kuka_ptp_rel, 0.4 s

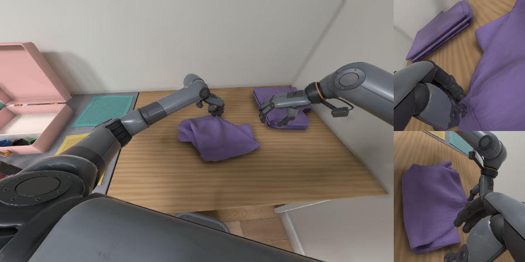R joints 52 80 -43 117 111 -63 -33, 521 -180 147, 1 0 -100, 22 97 0, 44, tips 17 17 123, 26 77 125, 6 77 124, -15 77 121. L joints 47 36 -43 90 68 -63 -17, 632 44 18, 2 -2 -100, -46 89 -3, 0, tips 18 -45 120, 25 -61 125, 6 -60 124, -13 -54 121. Torso joints 551. Base. Head 14 52. Camera 122 18 519, 60 15 -79, 24 -97 0

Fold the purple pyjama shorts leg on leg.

R: PTP_REL {A1 -0.11, A2 0.26, A3 0.12, A4 0.25, A5 0.11, A6 0.12, A7 0.00}
R: GRIP(43.9)
L: PTP_REL {A1 2.18, A2 1.69, A3 1.33, A4 2.92, A5 0.93, A6 -4.25, A7 2.71}
L: SET_middle({middle_x 0.0, middle_y 1.0, middle_z 0.2})
L: SET_ring({ring_x 0.2, ring_y 1.3, ring_z 0.0})
